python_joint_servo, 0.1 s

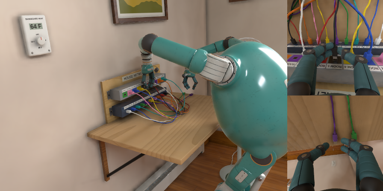R joints 97 77 -89 85 93 -76 32, 543 -401 67, 2 -13 -99, 100 -3 2, 29, tips 0 -24 145, 12 22 146, -12 22 146. L joints 127 37 -105 68 119 -69 -41, 597 29 179, 10 -8 -99, 4 100 -8, 8, tips 0 13 145, 12 -12 146, -12 -14 146. Torso joints 438. Base. Camera -387 1195 553, 64 -72 -27, -76 -64 -9
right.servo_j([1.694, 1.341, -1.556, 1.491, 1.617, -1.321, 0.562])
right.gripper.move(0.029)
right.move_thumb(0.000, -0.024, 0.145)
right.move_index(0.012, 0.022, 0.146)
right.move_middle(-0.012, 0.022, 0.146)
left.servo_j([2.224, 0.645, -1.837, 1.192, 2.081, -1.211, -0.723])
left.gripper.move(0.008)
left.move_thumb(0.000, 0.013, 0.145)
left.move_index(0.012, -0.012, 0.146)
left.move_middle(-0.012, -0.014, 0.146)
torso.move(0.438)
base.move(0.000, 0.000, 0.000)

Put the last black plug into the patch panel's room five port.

right.servo_j([1.694, 1.343, -1.556, 1.493, 1.617, -1.321, 0.562])
right.move_index(0.012, 0.023, 0.147)
left.servo_j([2.211, 0.616, -1.828, 1.122, 2.087, -1.242, -0.758])
left.gripper.move(0.000)
left.move_thumb(0.000, -0.002, 0.138)
left.move_index(0.012, -0.001, 0.141)
left.move_middle(-0.012, -0.002, 0.141)
